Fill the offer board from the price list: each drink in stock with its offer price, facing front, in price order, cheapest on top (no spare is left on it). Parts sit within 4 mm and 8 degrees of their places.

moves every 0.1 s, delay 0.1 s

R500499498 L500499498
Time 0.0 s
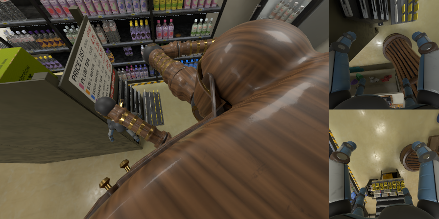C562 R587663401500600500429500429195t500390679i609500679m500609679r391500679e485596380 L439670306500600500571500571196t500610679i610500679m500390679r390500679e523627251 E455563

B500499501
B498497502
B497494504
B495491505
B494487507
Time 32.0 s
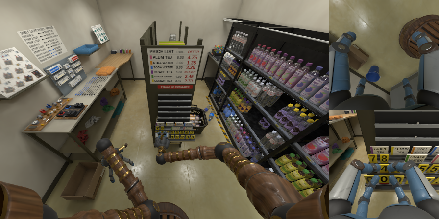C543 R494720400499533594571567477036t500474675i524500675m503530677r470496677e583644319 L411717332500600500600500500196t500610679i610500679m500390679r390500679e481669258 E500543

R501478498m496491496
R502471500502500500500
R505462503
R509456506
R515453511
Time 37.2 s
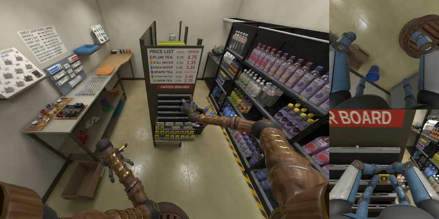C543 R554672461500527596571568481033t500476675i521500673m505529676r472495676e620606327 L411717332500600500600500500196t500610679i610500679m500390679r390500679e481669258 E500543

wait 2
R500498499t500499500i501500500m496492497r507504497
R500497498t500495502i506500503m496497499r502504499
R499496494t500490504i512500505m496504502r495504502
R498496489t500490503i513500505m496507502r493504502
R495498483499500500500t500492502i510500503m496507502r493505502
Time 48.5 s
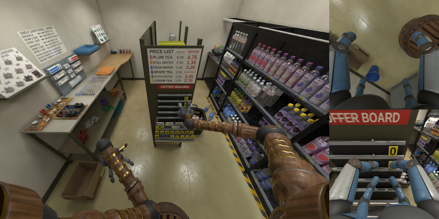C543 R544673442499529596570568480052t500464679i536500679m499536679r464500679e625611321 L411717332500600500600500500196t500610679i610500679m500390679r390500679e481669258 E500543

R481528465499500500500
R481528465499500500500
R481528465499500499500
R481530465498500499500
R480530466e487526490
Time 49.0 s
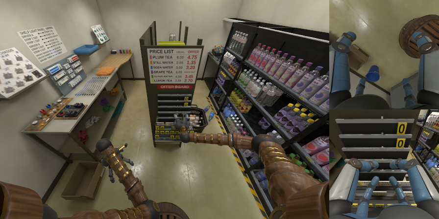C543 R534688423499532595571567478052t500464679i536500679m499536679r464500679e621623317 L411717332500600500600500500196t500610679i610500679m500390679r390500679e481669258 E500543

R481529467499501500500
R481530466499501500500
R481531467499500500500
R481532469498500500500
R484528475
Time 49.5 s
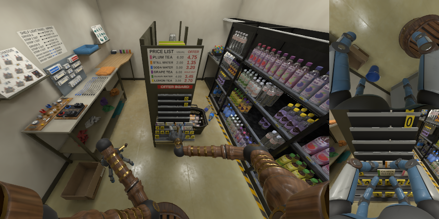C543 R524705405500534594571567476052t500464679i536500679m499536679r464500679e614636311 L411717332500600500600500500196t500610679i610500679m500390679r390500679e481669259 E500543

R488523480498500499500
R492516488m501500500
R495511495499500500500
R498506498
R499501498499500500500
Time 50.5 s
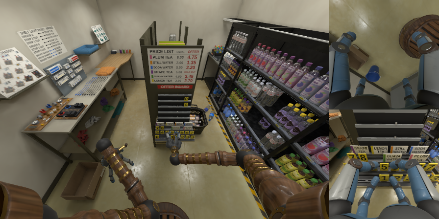C542 R518718398500537593571565474053t500464679i536500679m500536679r464500679e607643310 L411717332500600500600500500196t500610679i610500679m500390679r390500679e481670259 E500543

R499504507t500503500i497500500m500497500r503500500
R499502503t500502499i498500499m500498499r503500499
Rt500505498i493500497m500494498r508500497
R501500499t500504498i493500497m500494498r507500497
Rt500504499m500494498r506500498
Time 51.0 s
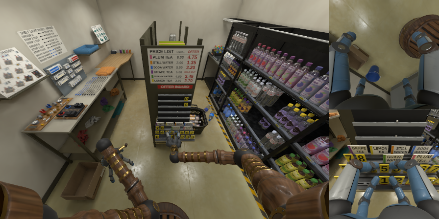C543 R518720401500537593571565474047t500467678i533500678m500534678r466500678e605643310 L411717332500600500600500500196t500610679i610500679m500390679r390500679e481670259 E500543

R500500499t500503499i496500499m499494498r507501498
Ri497500499m499493497r507501497
R499498497503500500500t500502499i496500499m499492497r508502497
R499495496505500500500t500503499i496500498m498491496r509502496
R500491495505500500500t500503499i496500498m497491496r509503496
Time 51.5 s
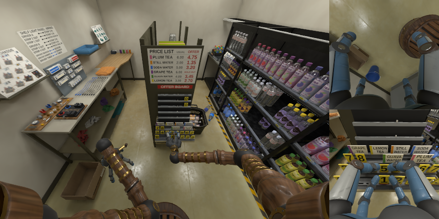C543 R518720400500535594571566475039t500472676i525500675m503531677r470497677e605644309 L411717332500600500600500500196t500610679i610500679m500390679r390500679e481669258 E500543

R500486497504500500500t500503499i496500498m497490496r510503496
R500479500t500502499m496490496e505497499
R500472503501500500500r509504496e508493502
R501464510501500500500
R501458517502500500500
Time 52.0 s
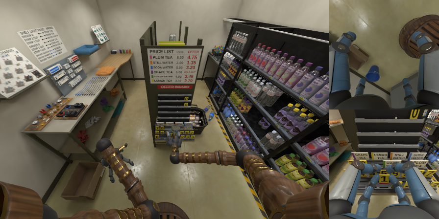C543 R519711400500531595571567478034t500475675i521500673m505529676r472495676e608642309 L411717332500600500600500500196t500610679i610500679m500390679r390500679e481670259 E500543

R501457522
R501458525
R502459527501500500500
R503460529502500500500
R502462530
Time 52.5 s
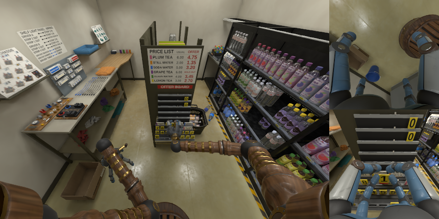C543 R520689413500529596571567479033t500476675i521500673m505528676r472495676e613631317 L411717332500600500600500500196t500610679i610500679m500390679r390500679e481669258 E500543

R502463531
R502464532501500500500
R503464533
R503465534501500500500
R502466535
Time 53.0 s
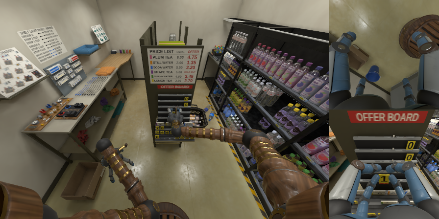C543 R521670431500528596571568480033t500476675i521500673m505528676r472495676e613619325 L411717332500600500600500500196t500610679i610500679m500390679r390500679e481669258 E500543

R502467535502500500500
R503468536
R503469536501499500500
R503469537
R503471538501500500500
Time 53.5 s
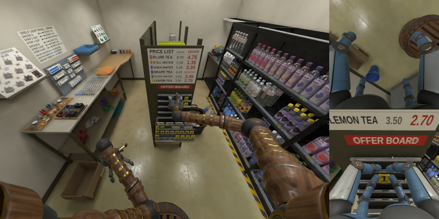C543 R523651453500525597571568482033t500476675i521500673m505528676r472495676e609605334 L411717332500600500600500500196t500610679i610500679m500390679r390500679e481669258 E500543

R503474538501500500500
R502480534501499500500
R502486527
R500493517501500500500
R501498510502500500500
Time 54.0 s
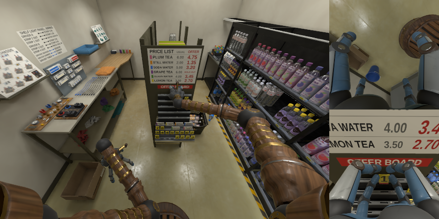C543 R524640471500524597571568483033t500476675i521500673m505528676r472494676e604598339 L411717332500600500600500500196t500610679i610500679m500390679r390500679e481669258 E500543

R500500504
hold
hold
hold
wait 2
R499501500499501499500
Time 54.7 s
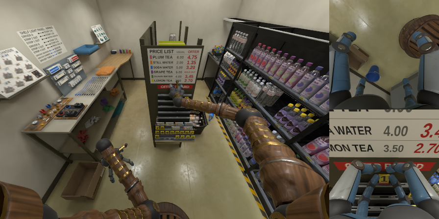C543 R525640474500523597571569484033t500476675i521500673m505528676r472494676e602598340 L411717332500600500600500500196t500610679i610500679m500390679r390500679e481669258 E500543

R499503501498501498500
R499503501498500498500
R500504501
R500504500
R499505498
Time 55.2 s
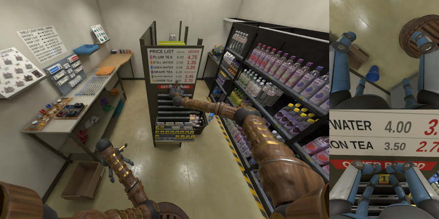C543 R525643475501525597572567482033t500476675i521500673m505528676r472494676e601598341 L411717332500600500600500500196t500610679i610500679m500390679r390500679e481669258 E500543

R499506498
R499506498
R499503499
hold
hold
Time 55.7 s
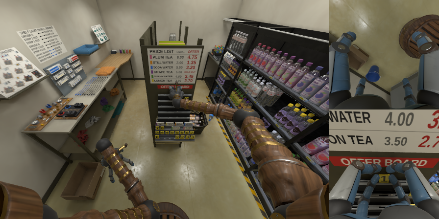C543 R525645475501525597572567482033t500476675i521500673m505528676r472494676e600599341 L411717332500600500600500500196t500610679i610500679m500390679r390500679e481669258 E500543

R500500498
hold
Rm496493497r507504497
R499498498t500497501i503500501m496496498r503504498
R499497497t500492503i510500504m496503501r496504501
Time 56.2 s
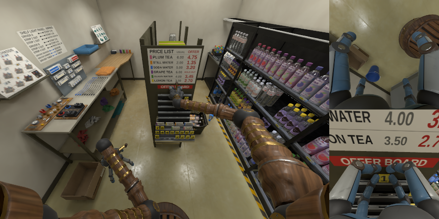C543 R525646475501525597572567482033t500476675i521500673m506528676r473494676e600600341 L411717332500600500600500500196t500610679i610500679m500390679r390500679e481669258 E500543

R500496494t500489504i515500506m496508503r491504503
R500496490m496508503r492504503
R500500483m496506502r494504502
R501506476499501500500m498502500
R501516469498500500500i501500500r499502500
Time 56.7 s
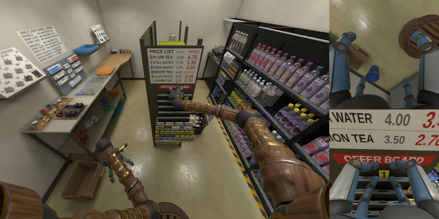C543 R525645469501526597572567482052t500464679i535500679m500536679r464499679e603600339 L411717332500600500600500500196t500610679i610500679m500390679r390500679e481669258 E500543

R502524464
R503530460499500500500
R503533459
R502535458498500500500
R502536458
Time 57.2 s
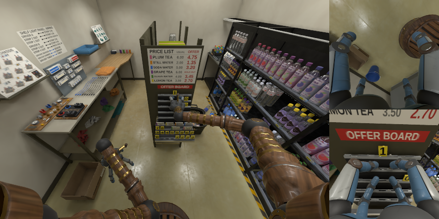C543 R526661449500528596572566480052t500464679i536500679m500536679r464500679e611609332 L411717332500600500600500500196t500610679i610500679m500390679r390500679e481669258 E500543

R503536459498501501500e508527480
R503536460e506528479
R502536460499500500500
R502537460499500500500
R503538461498500500500
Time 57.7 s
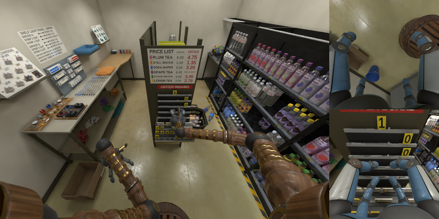C543 R528681428500531595572566478052t500464679i536500679m500536679r464500679e616622321 L411717332500600500600500500196t500610679i610500679m500390679r390500679e481669258 E500543

R502538461498500500500
R503538462498500500500
R502539462
R503538465499500500500
R502537467498500500500
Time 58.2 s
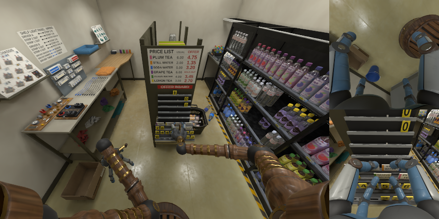C543 R529702407500534594571566477052t500464679i536500679m500536679r464500679e619633310 L411717332500600500600500500196t500610679i610500679m500390679r390500679e481669259 E500543

R502532473
R501526480498501500500e497514488
R501519488
R500512495498500500500
R499505498
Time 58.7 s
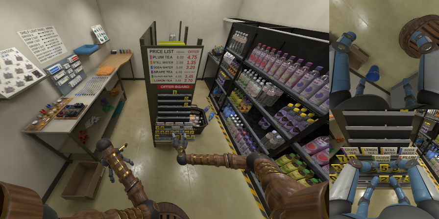C543 R531717397500536593571566474052t500464679i536500679m500536679r464500679e618641303 L411717332500600500600500500196t500610679i610500679m500390679r390500679e481670259 E500543

hold
hold
hold
R500502505
R500505511
R500505511
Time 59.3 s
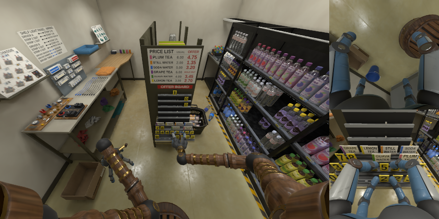C542 R531718398500537593571565474052t500464679i536500679m500536679r464500679e617641303 L411717332500600500600500500196t500610679i610500679m500390679r390500679e481670259 E500543

R499504507t500503500i497500500m500498500r503500500
Rt500502499i497500499r502500499
R500500500t500505498i493500497m500494498r507500497
R500500499t500504498i493500497m500494497r507500497
Rt500504499i494500498m500494498
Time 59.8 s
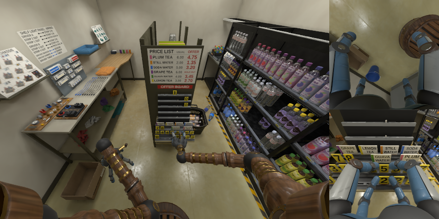C543 R531720401500537593571565474046t500468678i531500677m500533678r466500678e615641305 L411717332500600500600500500196t500610679i610500679m500390679r390500679e481670259 E500543

R499500499t500503499i496500499m499493498r507501498
R499500498t500503499i496500499m499493498r507501498
R499498497502500500500i496500498m498492497r508502497
R500495496505500500500t500503499i496500498m498492496r509502496
R500491495505500500500i496500498m497491496r509503496
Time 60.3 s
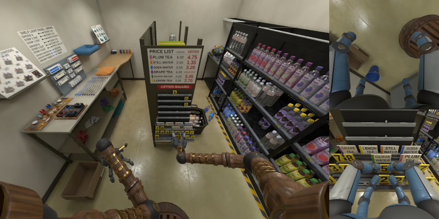C543 R531720400500536593571566475038t500472676i524500675m503530677r470497677e615642304 L411717332500600500600500500196t500610679i610500679m500390679r390500679e481669259 E500543

R499486496504500500500t500503499i496500499m496490496r510504496
R499478500503500500500t500502499i497500499m496491496r509504496
R499472505
R499465512
R497461518501500500500e505487510
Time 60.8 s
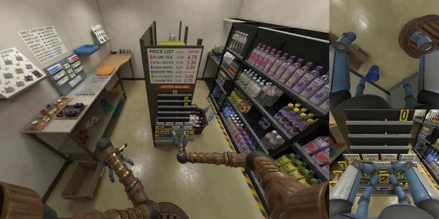C543 R531707402500531595571567479033t500476675i520500673m505528676r471495677e618638306 L411717332500600500600500500196t500610679i610500679m500390679r390500679e481670259 E500543

R497460523502500500500
R497462525
R496463528
R495464530501500500500
R496465532502500500500
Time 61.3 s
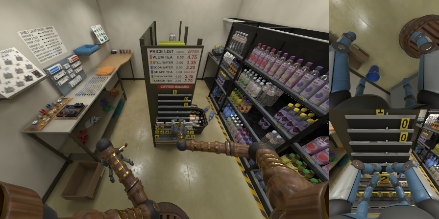C543 R529689415500529596571568480033t500476675i520500673m505528676r471495677e619631312 L411717332500600500600500500196t500610679i610500679m500390679r390500679e481670259 E500543

R496466532
R496468533501500500500
R496469534501500500500
R497470534502500500500
R496470535
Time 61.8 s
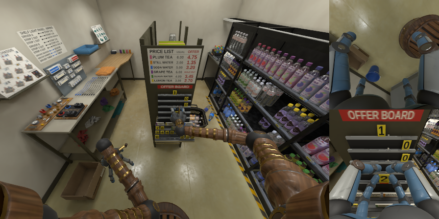C543 R527672434500527596571568481033t500476675i520500673m505528676r471495677e616621322 L411717332500600500600500500196t500610679i610500679m500390679r390500679e481669258 E500543

R496471536
R496473537501500500500
R496474538
R496477537501499500500
R497482533
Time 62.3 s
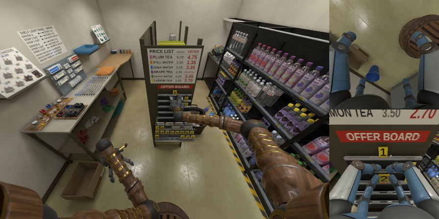C543 R526657455500525597571568482033t500476675i520500673m505528676r471495676e610611331 L411717332500600500600500500196t500610679i610500679m500390679r390500679e481669258 E500543

R497488527501500500500
R498494518502500500500
R499499510
R500501503
R501500500
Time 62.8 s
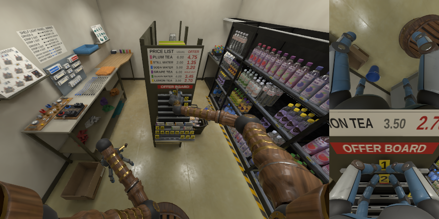C543 R525653467500523597571569483033t500476675i520500673m505528676r471495676e603607337 L411717332500600500600500500196t500610679i610500679m500390679r390500679e481669258 E500543

hold
hold
hold
R499501499499500500500
R499502500498500501500
R500502501
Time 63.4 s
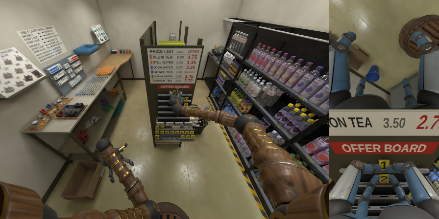C543 R525654467500524597571569483033t500476675i520500673m505528676r471495676e603606337 L411717332500600500600500500196t500610679i610500679m500390679r390500679e481669258 E500543

R500503501
R500504500
R500505499
R500506498
R499506498
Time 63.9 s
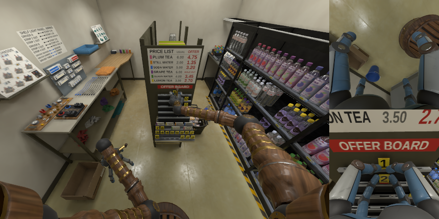C543 R525656468500525597570569482033t500476675i520500673m505528676r471495676e603607337 L411717332500600500600500500196t500610679i610500679m500390679r390500679e481669258 E500543

R499503499
hold
hold
hold
hold
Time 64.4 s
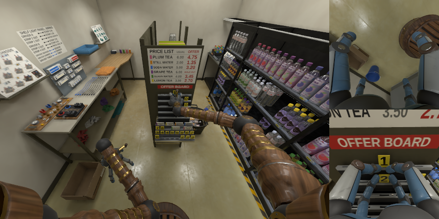C543 R525658468500525597570569482033t500476675i520500673m505528676r471495676e602609336 L411717332500600500600500500196t500610679i610500679m500390679r390500679e481669258 E500543

R499498498t500499500i501500500m496493497r507504497
R499498497t500495502i507500503m496499499r502504499
R500496494t500490504i513500505m496505502r495504502
R500496490t500490503i514500505m496507502r493504502
R501500482499500499500t500493502m495507502r493504502
R503505475498500499500m498504501r496502501
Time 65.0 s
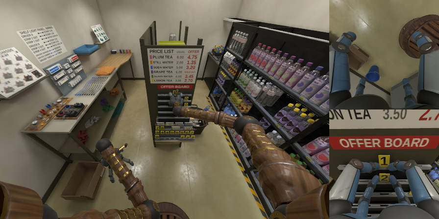C543 R525658466500525597570569482045t500467678i531500677m502532678r468498678e604608336 L411717332500600500600500500196t500610679i610500679m500390679r390500679e481669258 E500543

R506513469
R508522463499500500500
R509528459498500500500
R509530458
R510532458499500500500
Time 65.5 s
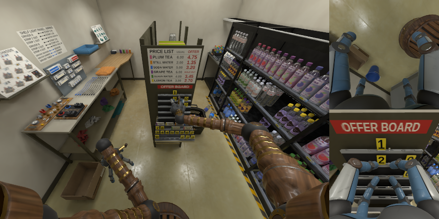C543 R528667449500529596571568480052t500464679i535500678m500535678r464500679e613614328 L411717332500600500600500500196t500610679i610500679m500390679r390500679e481669258 E500543

R510533458498500500500e513524475
R510534458e512523475
R509534459499500500500e510520477
R509534460498500500500e509519477
R510535460
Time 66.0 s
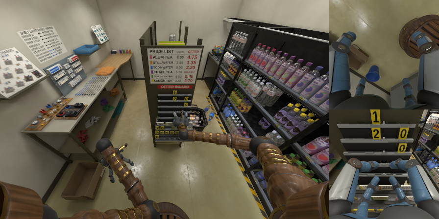C543 R535687424499531595571567478052t500464679i535500679m500536678r464500679e622627312 L411717332500600500600500500196t500610679i610500679m500390679r390500679e481669258 E500543

R511535460498501500500
R510536462
R510536464498500499500
R509535466498500499500
R508530472498500500500
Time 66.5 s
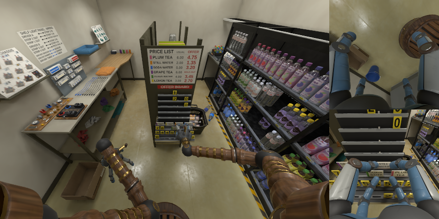C543 R540705406499534594571567476052t500464679i535500679m500536678r464500679e626634302 L411717332500600500600500500196t500610679i610500679m500390679r390500679e481669259 E500543

R506525479498500500500
R504517489
R501511495498501500500
R500505498
R499501499
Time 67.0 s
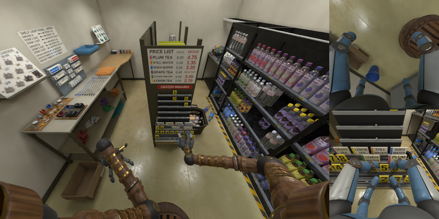C543 R543717397500537593571566474052t500464679i535500679m500536678r464500679e626638297 L411717332500600500600500500196t500610679i610500679m500390679r390500679e481670259 E500543

hold
hold
R500502504
R500505510
R499506510
R498504507t500502500i498500500m500498500r502500500
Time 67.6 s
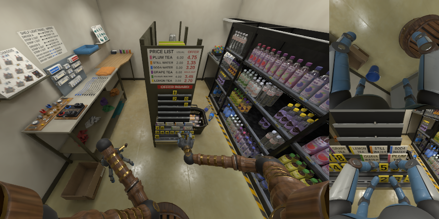C542 R543719399500537593571566473052t500464679i535500679m500536678r464500679e625639298 L411717332500600500600500500196t500610679i610500679m500390679r390500679e481670259 E500543

R499502503t500501500
Rt500504499i494500498m500494498r507500498
R500500498t500504498i493500497m500494497r507500497
Rt500505498m500493497r507500497
R499500499i495500498m499493497r507501497
